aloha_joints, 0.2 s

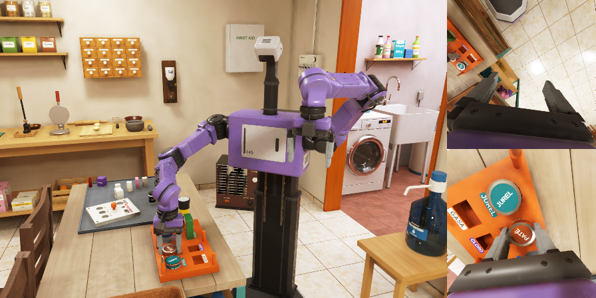R joints 68 22 112 63 30 111 -32, 619 -153 878, 0 0 -100, 53 -85 0, 51. L joints 152 33 38 80 -4 -115 62, 520 274 1231, 0 0 -100, 0 100 0, 94. Torso joints 767. Base. Camera 1445 456 1534, -86 -42 -29, -44 90 0
[2.659, 0.580, 0.659, 1.388, -0.067, -2.009, 1.083, 1.00, 1.187, 0.391, 1.948, 1.101, 0.522, 1.945, -0.553, 0.54, 0.767, 0.000, 0.000, 0.000]

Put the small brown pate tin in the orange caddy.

[2.660, 0.580, 0.659, 1.388, -0.067, -2.009, 1.083, 1.00, 1.192, 0.383, 1.944, 1.086, 0.525, 1.951, -0.561, 0.70, 0.767, 0.000, 0.000, 0.000]
